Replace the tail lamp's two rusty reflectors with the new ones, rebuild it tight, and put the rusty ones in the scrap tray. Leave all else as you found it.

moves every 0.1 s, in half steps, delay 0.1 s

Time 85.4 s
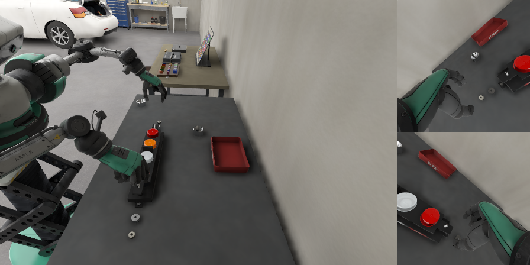C536 R457620356500600500600500501037t515510625i515580626m506544573r490540565l479539559e385576287 L452614476500600500400500499056t515487624i523416625m506416626r490459564l479461558e359575525

R497498608t500500499i500499500
R497502610t500503500i500496500m500500498r500500498l500500498
R499500610t500501500i500501500m500500501r500500501l501500500e562486577
R499498608m500500501r500500501
R499498602r500500501l500500501
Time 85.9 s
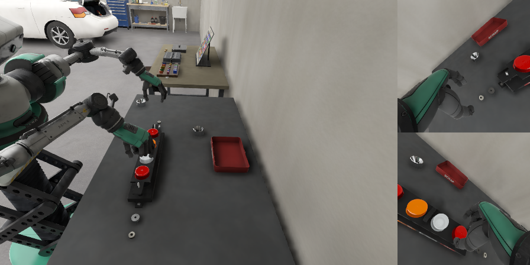C536 R457620384500600500600500501035t515512625i515580626m506544574r490540566l479539559e401573306 L452614476500600500400500499058t515490624i523417625m506417626r490459566l479461560e359575525

R498498584i500501500
R497500560
R499500532
hold
hold
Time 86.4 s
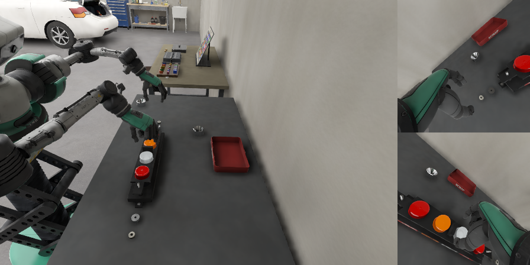C536 R456620400500600500600500501036t515512625i515581626m506544574r490540566l479539560e407573317 L452614476500600500400500499058t515490624i523417625m506417626r490459566l479461560e359575525

hold
hold
hold
hold
R500518500
R500538500e502510500
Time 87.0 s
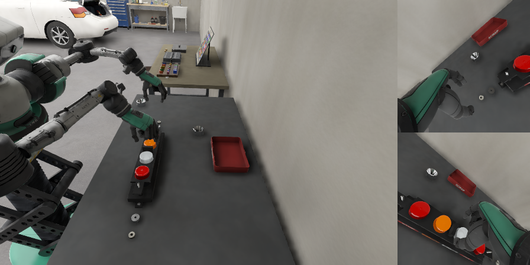C536 R456621400501600500600499501036t515512625i515581626m506544574r490540566l479539560e407573317 L452614476500600500400500499058t515490624i523417625m506417626r490459566l479461560e359575525

R500550500e502514500
R500546500t500503500i500497500
R498532500t500508500i500492500
R498518500t500512500i500488500
Rt500511500i500489500
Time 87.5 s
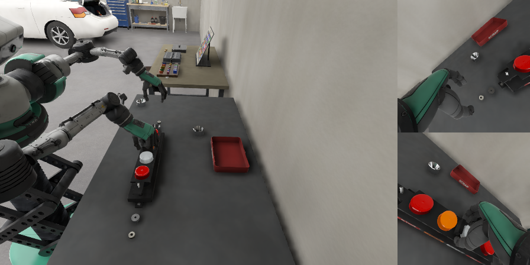C536 R456630400500600500600500501026t515518625i515575626m506544574r490540566l479539560e407576317 L452614476500600500400500499058t515490624i523417625m506417626r490459566l479461560e359575525

Rt500502499i500496499m500500499
Rt501505498i501493498m500500497r500500498l500500498
Rt501510497i502488497r500500497l501500497
Rt501511498i501487497m500500497r500500497
Rt501513498i501485497m500500497r500500497l501501497
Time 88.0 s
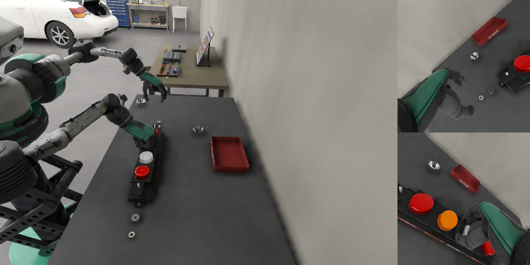C536 R456631400500600500600500501021t515522624i515572625m506544571r490540563l479539557e407577317 L452614476500600500400500499058t515490624i523417625m506417626r490459566l479461560e359575525

Rm500500497r500500497
Rm500500497r500500497l500500498
R500496498m500500497r500500497l500500498
R500490498m500500497l500500498
R500478500m500500497r500501497l500501498
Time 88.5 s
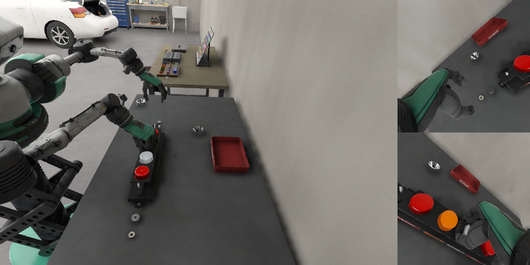C536 R457630400500600500600500501021t515522624i515572625m506544567r490540559l479540554e407576317 L452614476500600500400500499058t515490624i523417625m506417626r490459566l479461560e359575525

R500470500
R498468500m500501497l500501498
R498466500
R500462500t501513497r500501499l500501499
R500468500
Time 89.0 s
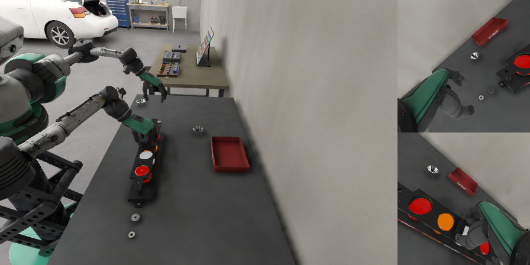C536 R457622400501600500600499501021t514522624i515572625m506545563r490541557l478541551e407574317 L452614476500600500400500499058t515490624i523417625m506417626r490459566l479461560e359575525

R498482500
Rr499501499
hold
hold
R500496500496502500500
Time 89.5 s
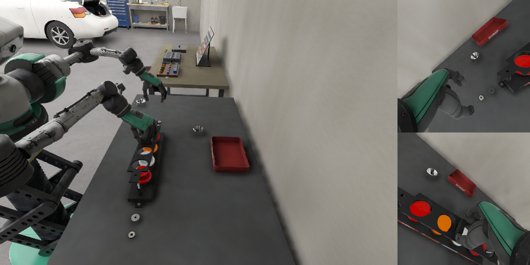C536 R456620400500600500600500501022t515522624i515571625m506545563r490542556l478542551e407573317 L452614476500600500400500499058t515490624i523417625m506417626r490459566l479461560e359575525

R500492500492502500500
R500490502490500502500
R500490502490500502500e503484516
R500492502492500502500e503484518
R500492500492500500500
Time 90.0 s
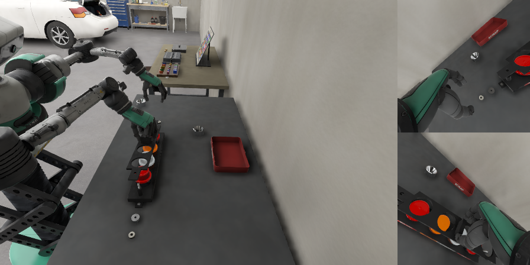C536 R457618400500600493600500500022t515522624i515571625m506545563r490542556l478542551e408570321 L452614476500600500400500499058t515490624i523417625m506417626r490459566l479461560e359576525

hold
hold
hold
R480500499
R458500500502500500500
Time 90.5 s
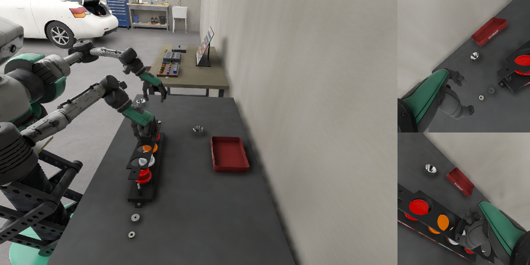C536 R455618400500600491600500501022t515522624i515571625m506545563r490542556l478542551e408569321 L452614476500600500400500499058t515490624i523417625m506417626r490459566l479461560e359575525

R432500499504500500500
R416502500506500500500 L498498500
R406504498e491492482
R404506500504500500500e493490488
R414518498
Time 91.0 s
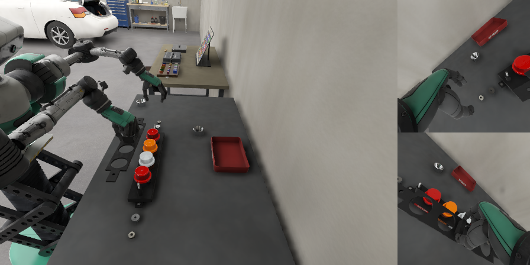C536 R435619400501600495600500501022t515522624i515571625m506545563r490542556l478542551e406568317 L452614476500600500400500499058t515490624i523417625m506417626r490459566l479461560e359575525

R428536501502500502500
R458562500
R484582501
R498590500e510538506
R500582500e508532506
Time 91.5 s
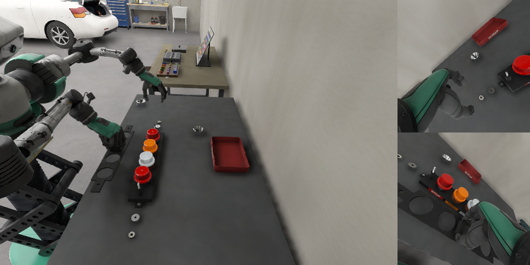C536 R425635400500600495600500501022t515522624i515571625m506545563r490542556l478542551e407575317 L452614476500600500400500499058t515490624i523417625m506417626r490459566l479461560e359576525

R500562500e506526504
R500540500e504520502
R500520500e502510500
R500506500e500502500
hold
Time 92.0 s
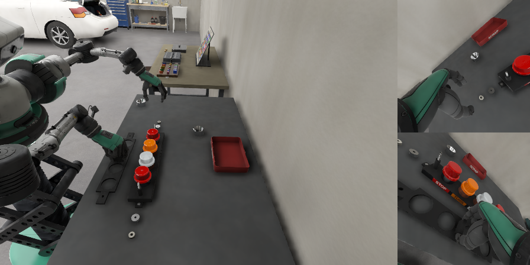C536 R425644400500600495600500501021t515522624i515571625m506545563r490542556l478542551e408579318 L452614476500600500400500499058t515490624i523417625m506417626r490459566l479461560e359576525

hold
hold
Rt500507499i501493499
Rt500500501i500499500
Rt500499500i500501500
Rt500499500i500502500
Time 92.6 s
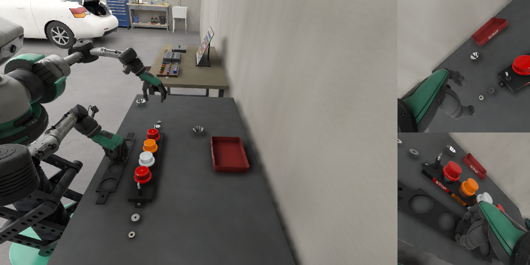C536 R425644400500600495600500501024t515520625i514573625m506545563r490542556l478542551e408579318 L452614476500600500400500499058t515490624i523417625m506417626r490459566l479461560e359575525

Rt500498499i500502500
Rt500497500i500503500
Rt500496500i500504500m500499504r500500503l501498502
Rm500499506r500499504l501498503
R500500500m500500507r500498508l501498506
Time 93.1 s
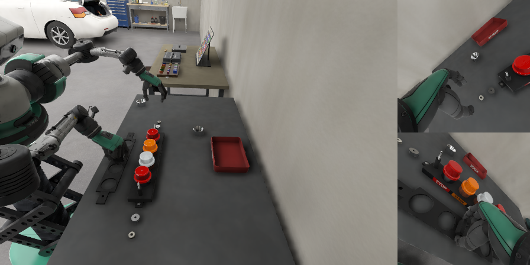C536 R425645400500600495600500501029t514516624i514577625m506544566r490542558l479540553e408579318 L452614476500600500400500499058t515490624i523417625m506417626r490459566l479461560e359575525

Ri501501500m500500506
R500488500m500500505l500499503
R500468500m500500504r500500502l500500502
R500440498r500500502l500500502 L501500488
R500414496m500500501e490462490 L501502468
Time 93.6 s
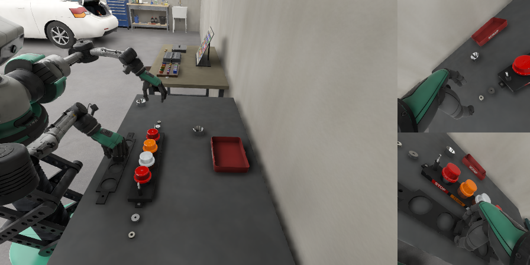C536 R425639400500600495600501501031t514515624i515578625m506544574r490540565l478539558e408577317 L452614475500600500400500499058t515490624i523417625m506417626r490459566l479461560e359575525

R505400486e483450477 L503504438
R509400468 L504508412
R521418443 L507510396e566462465
R530444417 L507510390e570458457
R537468402 L507508388
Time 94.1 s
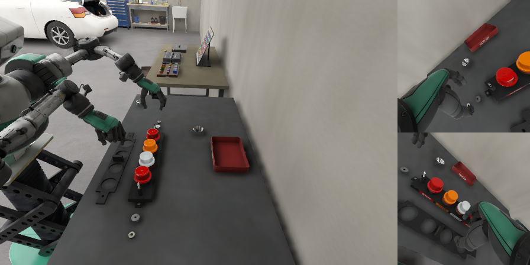C536 R429617390500600496600500501031t514515624i515578625m506544574r490540566l478539559e400569306 L454616454500600500400500499058t515490624i523417625m506417626r490459566l479461560e373568518

R539486396 L507510388
R539498396 L507510390
R539500396 L507510392e569474429
R539498394 L507508392e566476423
R539498394 L507510392e562482419
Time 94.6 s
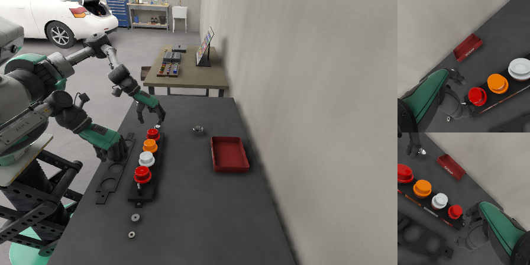C536 R439616363499600496600501501031t514515624i515578625m506544574r490540566l478539559e382575285 L456619426500600501400500499058t515490624i523417625m506417626r490459566l479461560e391561501

R541500394 L506512406e551490426
R541500396 L503516428e537496444
R539500396 L502514458
R539498398 L501508482
R534498407
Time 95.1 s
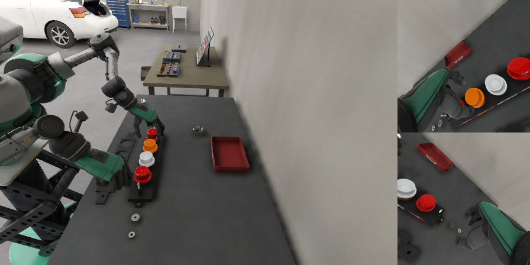C536 R449616336499600496600501501031t514515624i515578625m506544574r490540566l478539559e366579277 L457622410500600500400500499058t515490624i523417625m506417626r490459566l479461560e400560488

R528498425
R518500453
R509500478
hold
hold
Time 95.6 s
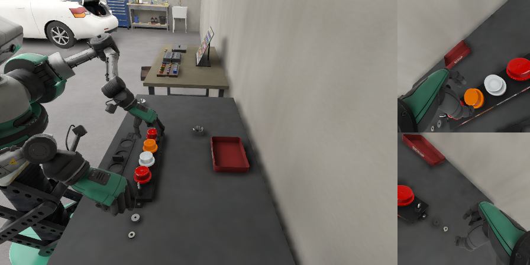C536 R453616325499600496600501501031t514515624i515578625m506544574r490540566l478539559e362580275 L457622410500600500400500499058t515490624i523417625m506417626r490459566l479461560e400560488

hold
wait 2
Rt500499500i500502500m500500501
Rt500493501i501509501m499501511
Rt500484501i504518501m498512533
Rt501477499i506522499m499541547
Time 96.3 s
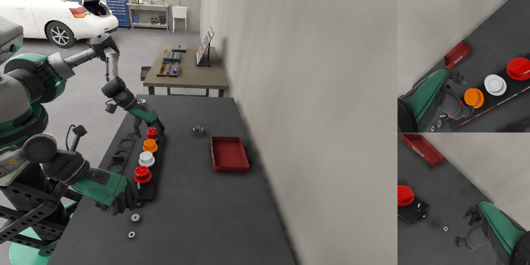C536 R453616325500600495600500501043t514508625i516588626m506545588r490540566l478539559e362580275 L457622410500600500400500499058t515490624i523417625m506417626r490459566l479461560e400560489

Rt501479498i506518498m501555538
Ri505510498m502549518
Ri503504499m502528503
hold
Rm500504499
